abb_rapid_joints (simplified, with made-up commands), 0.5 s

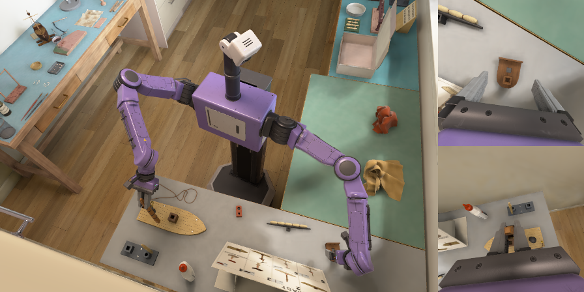R joints 138 30 50 102 82 59 41, 602 -113 324, 58 9 -81, 16 -99 0, 16. L joints 112 82 41 61 74 106 149, 339 657 67, -30 -17 -94, -48 88 0, 94. Torso joints 813. Base. Camera 768 409 1380, -43 -31 -85, -49 87 -7
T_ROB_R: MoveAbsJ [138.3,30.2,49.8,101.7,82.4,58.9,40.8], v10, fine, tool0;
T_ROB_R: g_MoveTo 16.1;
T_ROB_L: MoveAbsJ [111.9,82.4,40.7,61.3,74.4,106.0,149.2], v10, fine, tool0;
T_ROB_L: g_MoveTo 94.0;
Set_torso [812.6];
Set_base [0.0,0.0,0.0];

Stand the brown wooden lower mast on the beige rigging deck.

T_ROB_R: MoveAbsJ [140.0,29.3,50.4,112.5,77.4,57.8,52.6], v150, fine, tool0;
T_ROB_R: g_MoveTo 0.0;
T_ROB_L: MoveAbsJ [112.0,82.5,40.7,61.5,74.2,106.0,149.3], v10, fine, tool0;
